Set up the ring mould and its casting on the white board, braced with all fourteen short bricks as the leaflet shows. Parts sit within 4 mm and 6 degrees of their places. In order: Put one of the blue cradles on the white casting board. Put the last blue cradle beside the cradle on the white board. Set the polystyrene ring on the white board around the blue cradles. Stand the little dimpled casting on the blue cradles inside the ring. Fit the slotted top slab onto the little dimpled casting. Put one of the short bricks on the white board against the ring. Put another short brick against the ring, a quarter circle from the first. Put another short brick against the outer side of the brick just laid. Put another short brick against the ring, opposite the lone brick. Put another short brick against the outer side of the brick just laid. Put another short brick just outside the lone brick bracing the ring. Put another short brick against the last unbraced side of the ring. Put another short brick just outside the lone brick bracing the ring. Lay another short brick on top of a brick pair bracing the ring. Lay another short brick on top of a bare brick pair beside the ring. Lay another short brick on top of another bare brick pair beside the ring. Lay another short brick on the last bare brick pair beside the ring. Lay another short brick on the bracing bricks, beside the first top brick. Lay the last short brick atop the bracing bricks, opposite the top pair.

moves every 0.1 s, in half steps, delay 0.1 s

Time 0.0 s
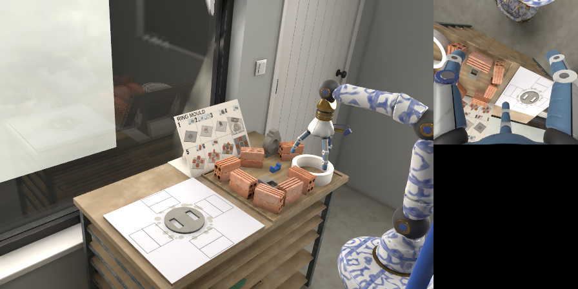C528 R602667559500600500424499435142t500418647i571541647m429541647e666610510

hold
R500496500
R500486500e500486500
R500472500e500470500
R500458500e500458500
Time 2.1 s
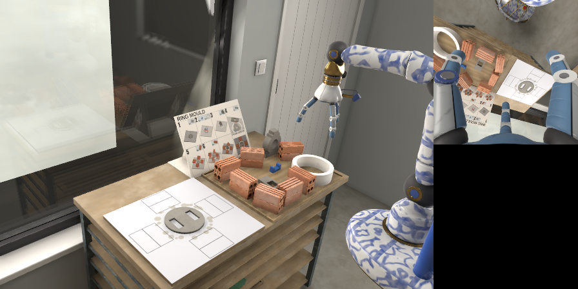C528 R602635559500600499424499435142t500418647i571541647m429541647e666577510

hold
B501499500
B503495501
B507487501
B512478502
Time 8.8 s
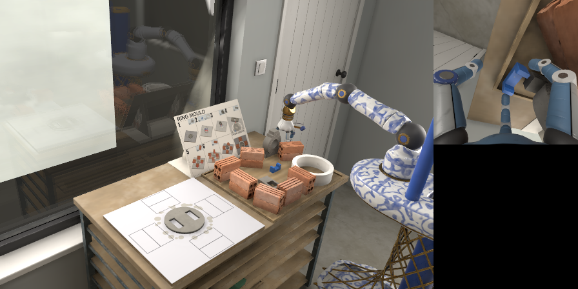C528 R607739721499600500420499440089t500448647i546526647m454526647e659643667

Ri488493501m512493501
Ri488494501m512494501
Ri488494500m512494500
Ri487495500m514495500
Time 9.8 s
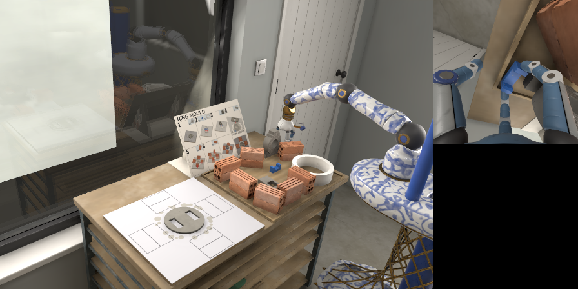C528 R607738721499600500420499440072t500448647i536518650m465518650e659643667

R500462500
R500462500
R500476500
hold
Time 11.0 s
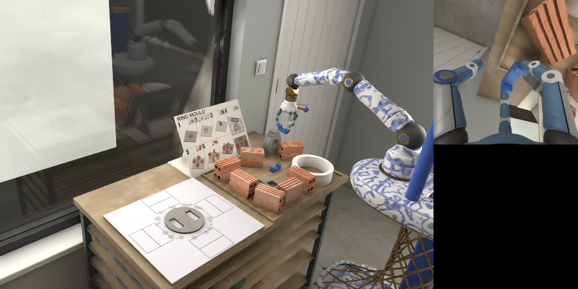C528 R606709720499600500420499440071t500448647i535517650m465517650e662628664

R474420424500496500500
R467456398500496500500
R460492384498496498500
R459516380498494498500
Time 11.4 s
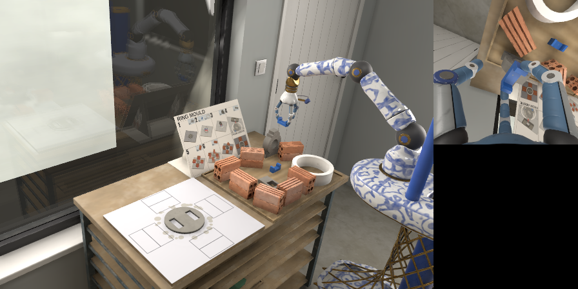C528 R601695703499600501422500438071t500448647i535517650m465517650e662614654

R460528382
R462530381500496500500
R460530382500494500500
R460532382498494500500
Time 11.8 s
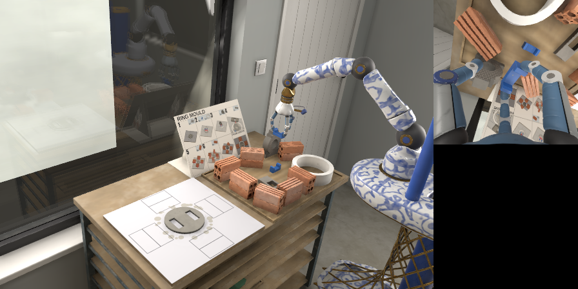C528 R593701678500600501424500435071t500448647i535517650m465517650e659607643

R462532383498494500500
R462530383
R463528387500496500500
R467528396500496500500
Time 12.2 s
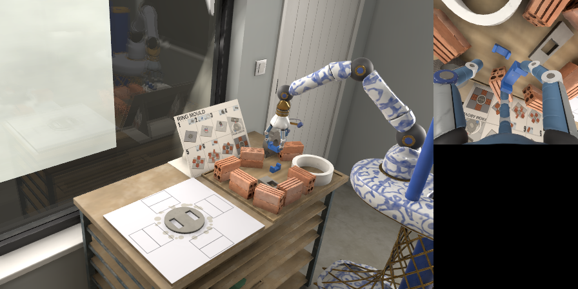C528 R584707653500600501426500432071t500448647i535517650m465517650e654605634

R474522420
R483514446498498500500
R491506473
hold
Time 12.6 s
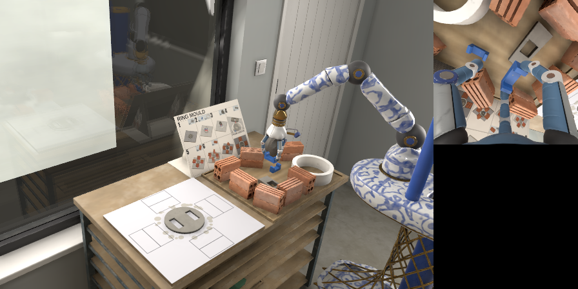C528 R580712638500600500428500431071t500448647i535517650m465517650e649607627

hold
hold
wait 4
B500501500
B500504500
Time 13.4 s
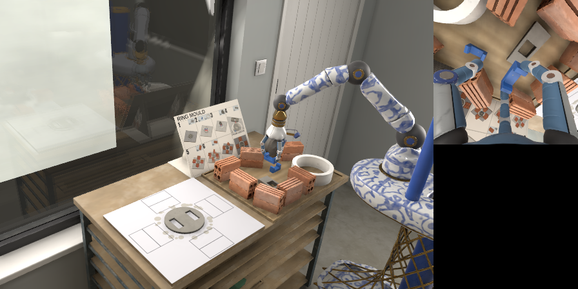C528 R579712638500600500428500431071t500448647i535517650m465517650e649607627

B500510500
B500515500
B500520501
B501525501
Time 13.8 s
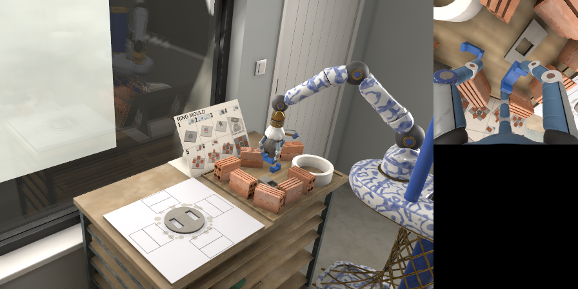C528 R577712635500600500428500431071t500448647i535517650m465517650e646607624

B501531500
B500535500
B500539501
B500543501
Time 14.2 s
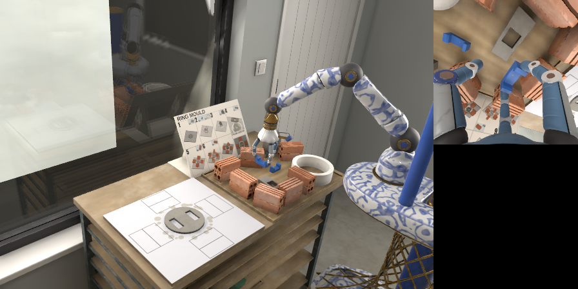C528 R569712628500600500428500431071t500448647i535517650m465517650e637607616

B501546501
B501549501
B500551501
B500553501
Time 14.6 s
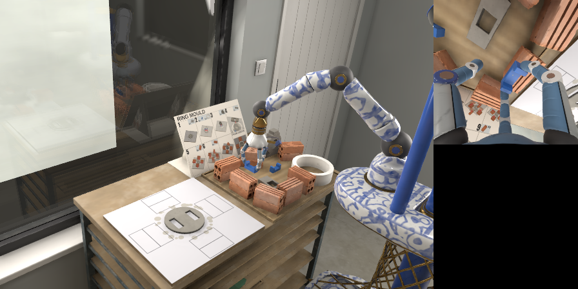C528 R553712613500600500428500430071t500448647i535517650m465517650e623607603

B500554501
B501555501
B501555501
B500554501
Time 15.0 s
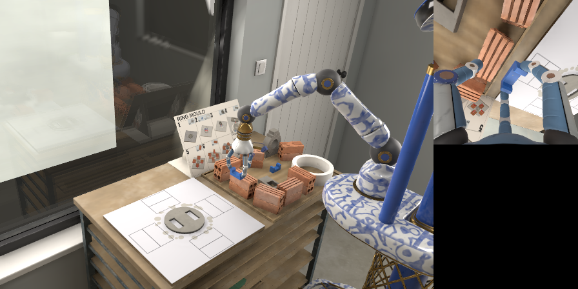C528 R537712597500600500428500430071t500448647i535517650m465517650e606607587

B500553501
B500552501
B501550501
B501548501
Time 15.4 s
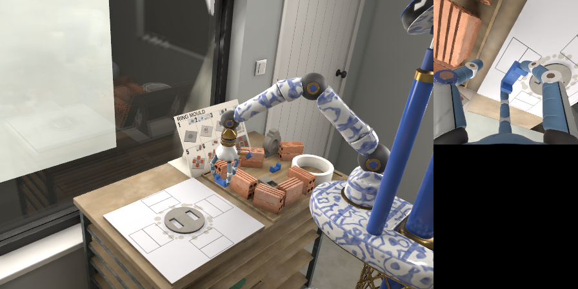C528 R520712582500600500428500430071t500448647i535517650m465517650e590607571

B500545501
B500541501
R502498500500500502500 B500537501
B500533501
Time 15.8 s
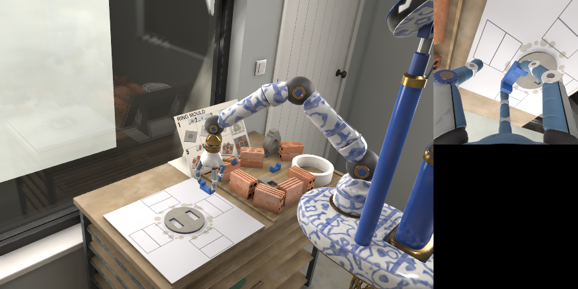C528 R506712568500600500429500430071t500448647i535517650m465517650e576607558

B500528501
B501523501
B501518500
B500513500
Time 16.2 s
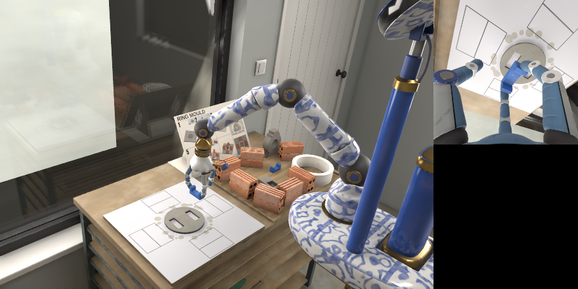C528 R497712559499600500429500430071t500448647i535517650m465517650e567607549

B500508500
hold
hold
hold
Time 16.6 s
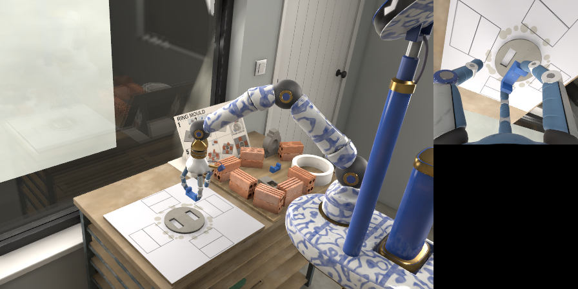C528 R494712557499600500429500430071t500448647i535517650m465517650e564607547

hold
hold
hold
R503520504
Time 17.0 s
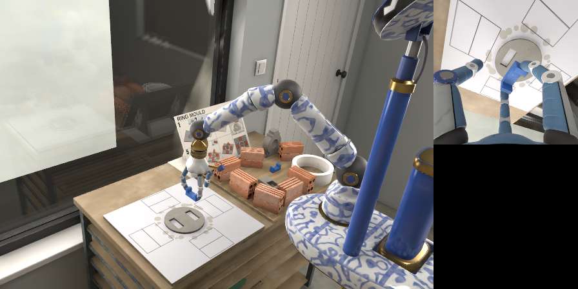C528 R495712557499600500429500430071t500448647i535517650m465517650e564607547

R504546507500502500500
R504570507
R503578505500504502500
R502568502
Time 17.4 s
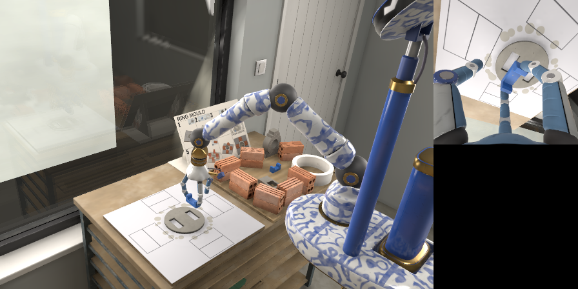C528 R495722558499600500428500430071t500448647i535517650m465517650e561611548

R502548502
R502526500
hold
R500500500
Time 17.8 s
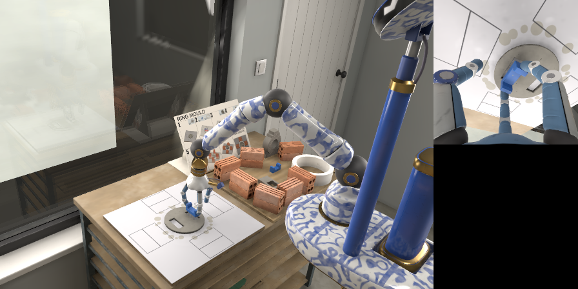C528 R495731558499600500427499431071t500448647i535517650m465517650e558616550

hold
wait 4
R500500498
hold
hold
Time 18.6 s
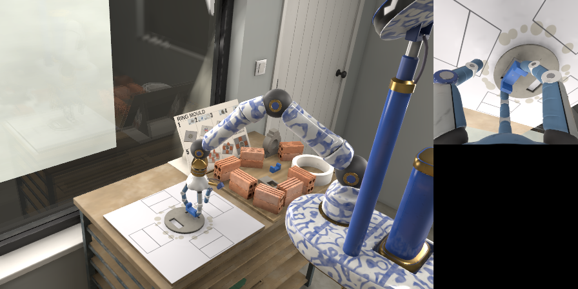C528 R495731558499600500427499431071t500448647i535517650m465517650e558616549

hold
R500506500499498496500
R500516498
R500518498
R500514500
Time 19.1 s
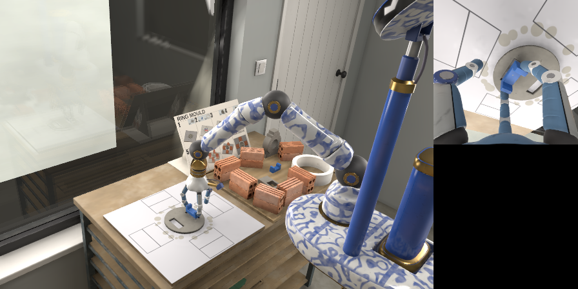C528 R495733558500600500428500431071t500448647i535517650m465517650e557618550

R500510500
R500510500500500498500
R500506500
hold
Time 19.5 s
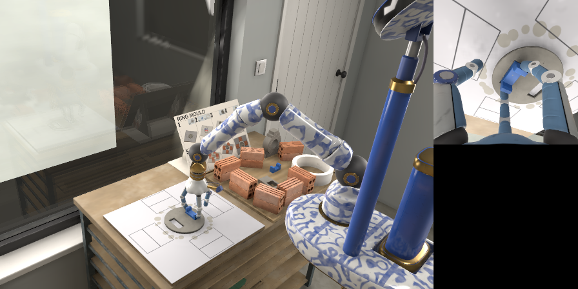C528 R495736558501600500428501431071t500448647i535517650m464517650e556620550

hold
R500502500
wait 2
Ri510506500m490506500
Ri517510500m483510500
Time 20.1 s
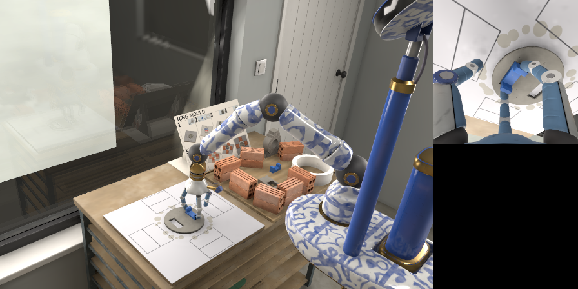C528 R495736558501600500428501431071t500448647i535517650m464517650e555620550

Ri518511500m482511500
Ri511507498m489507498
Ri499501497m501502497
Ri496500498m504500498
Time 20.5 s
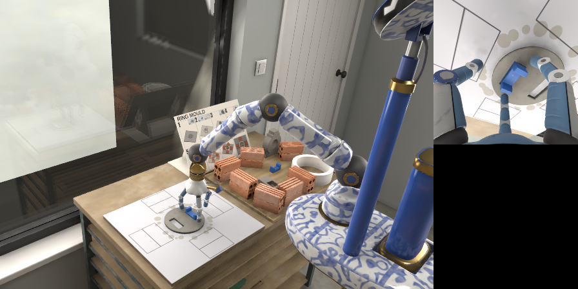C528 R495736558501600500428501431097t500448647i552527650m448527650e555620550

Ri495499498m506499498
hold
Ri498500499
hold
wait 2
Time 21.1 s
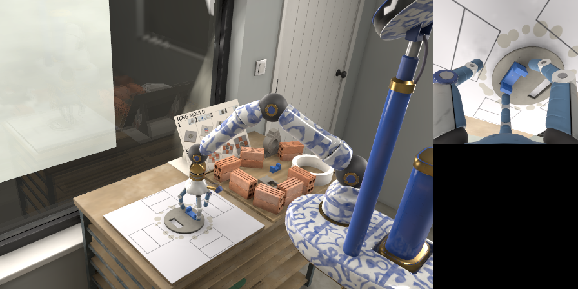C528 R495736558501600500428501431089t500448647i546526647m455526647e555620550

R502478500
R505452505500502500500
R520426518500508500500
R538418535502514500500
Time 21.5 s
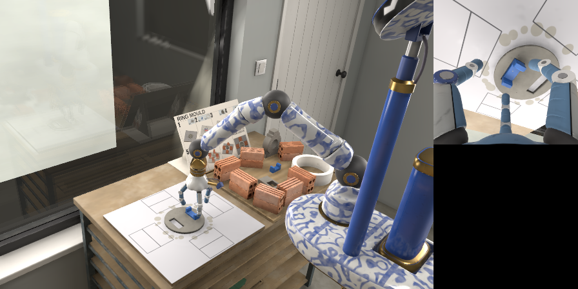C528 R496730559501600500427501432089t500448647i546526647m455526647e557617550

R560428557502526498500
R578448574501538496500
R589472586501542494500
R593488589503544493500
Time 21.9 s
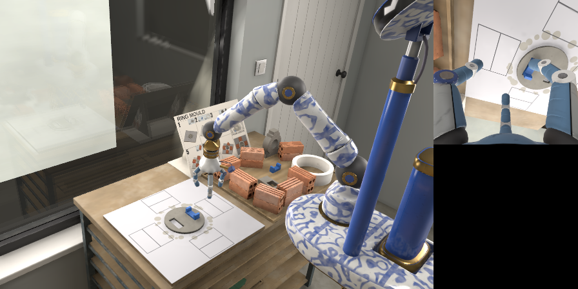C528 R509716572502600501414502448089t500448647i546527647m455526647e568605552

R593496589503544493500
R593496589501544496500
R594498591501544496500
R594498591501544494500
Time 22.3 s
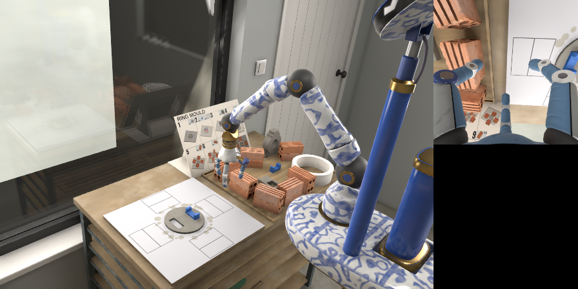C528 R526716588505600501404505474089t500448647i546527647m455526647e577600557

R591498590501542494500
R591498590501542494500
R592498592501544494500
R592498592499544494500
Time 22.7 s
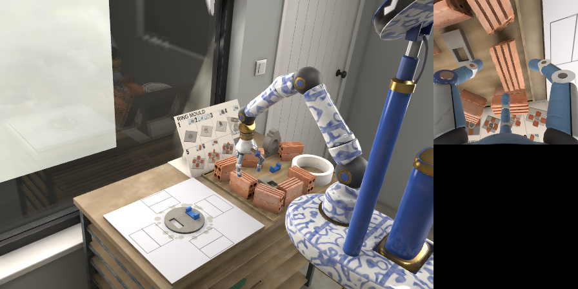C528 R548715610509600498401509510089t500448647i546527647m455526647e584600564

R592498592499544494500
R592498592499544494500
R590498592499544494500
R590500592499544494500
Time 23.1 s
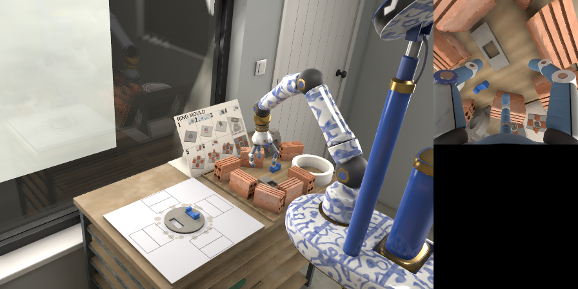C528 R567715629512599493410513541089t500448647i546527647m455526647e589604574

R588506594499544496500
R586516593499542496500
R575540579499532496500
R562560563502520498500
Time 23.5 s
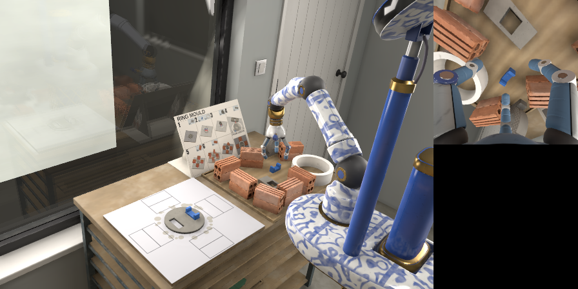C528 R585717649512598488427517566089t500448647i546527647m455526647e595614586

R536564538
R515552515502502500500
R502530502
hold
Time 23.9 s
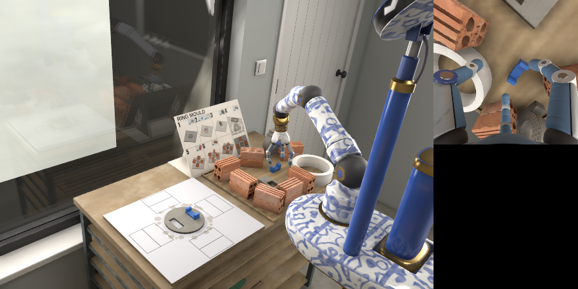C528 R592729656512598487431518570089t500448647i546527647m455526647e598626595

R498500500
hold
hold
hold
R496520501500500502500
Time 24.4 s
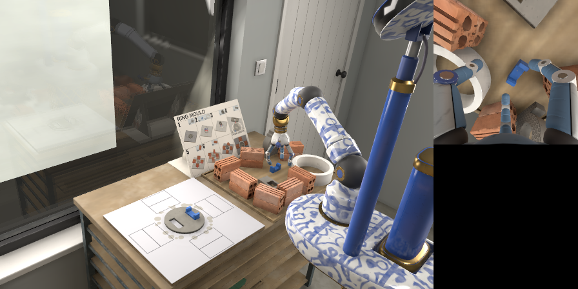C528 R592729656512598487431518570089t500448647i546527647m455526647e598626595

R495540503
R497544505
R498534502
R498518500
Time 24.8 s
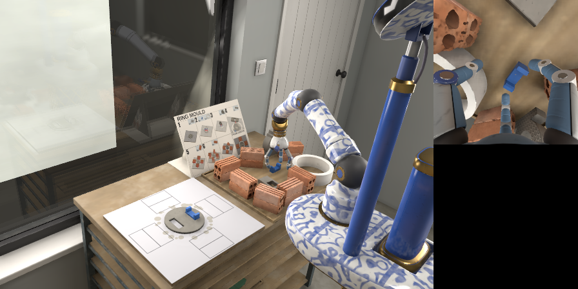C528 R591736656512599487431517570089t500448647i546527647m455526647e598630597

hold
R500500498
hold
hold
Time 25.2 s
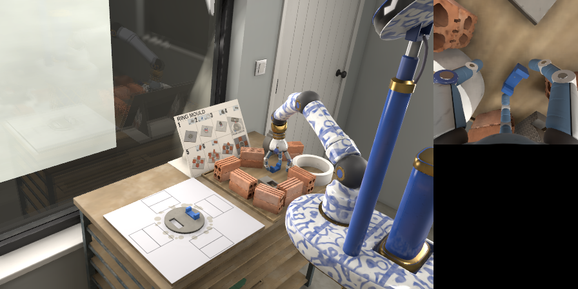C528 R591738656511599488431517570089t500448647i546527647m455526647e597632597

Ri492495500m510495500
Ri487492501m513493501
Ri488493501m512493501
Ri488493501m512493501
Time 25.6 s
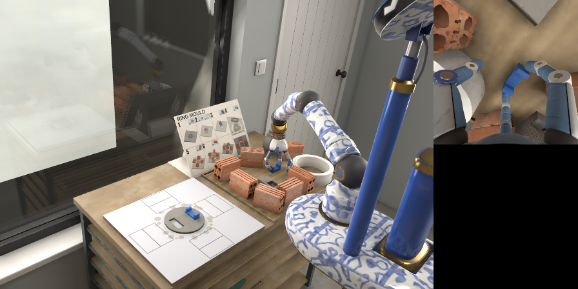C528 R591738656511599488431517570076t500447647i538522647m463521647e597632597

Ri487494500m513493500
Ri486494499m514494499
Ri486497498m513496498
Rm513498498
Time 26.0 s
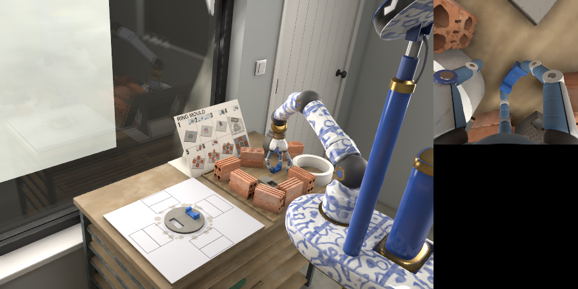C528 R591738656511599488431517570071t500447647i536517649m465516649e597632597

Rm513499498
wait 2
R500484500
R500468500
R500458500e496476489
R500462500500500500500
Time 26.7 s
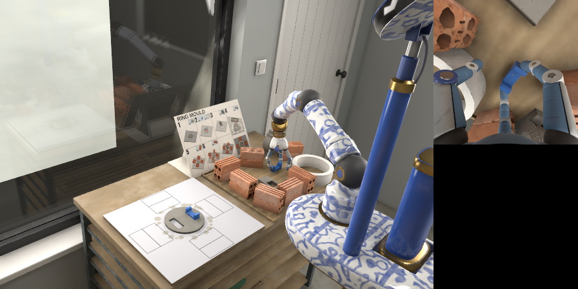C528 R591735656511599488431517570071t500447647i536517649m465516649e598630596

R498476500
hold
hold
hold
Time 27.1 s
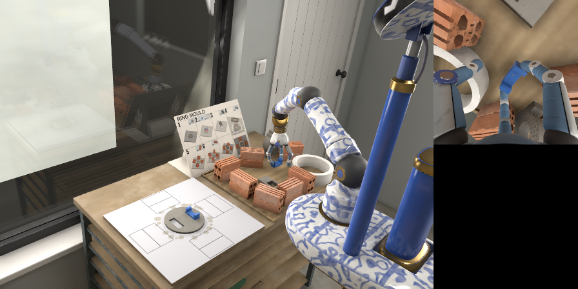C528 R591729656511599488431516570071t500447647i536517649m465516649e597627595

R497468495
R489436488500498500500
R472414471500492500500
R454412454500482500500
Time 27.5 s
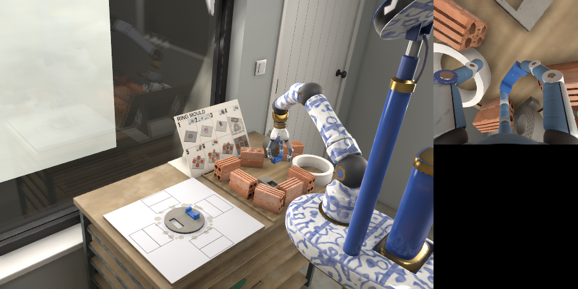C528 R589721654511599488430516570071t500447647i536517649m465516649e597622593

R434432434500472500500
R423458420498466498500
R415480413498464498500
R411494412498462500500
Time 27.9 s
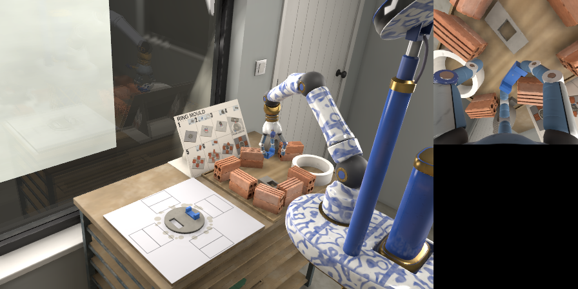C528 R575709640514599491417516554071t500447647i536517649m465516649e593608581

R411500412498462500500
R411502412498462500500
R411502412500462498500
R411500412500462500500
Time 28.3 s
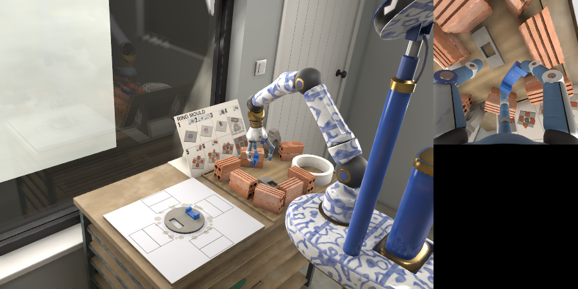C528 R557709621516599495406516529071t500447647i536517649m465516649e586602570

R411502412498464500500
R413502413498464500500
R411502412498464500500
R411500412500462500500
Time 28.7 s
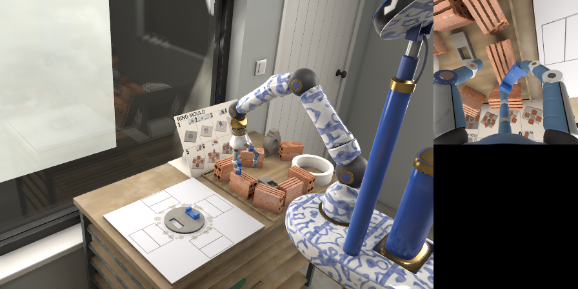C528 R538709603517599499401517503071t500447647i536517649m465516649e580601561

R411502412500462500500
R411502414500464500500
R411502414500464500500
R411502414498464502500
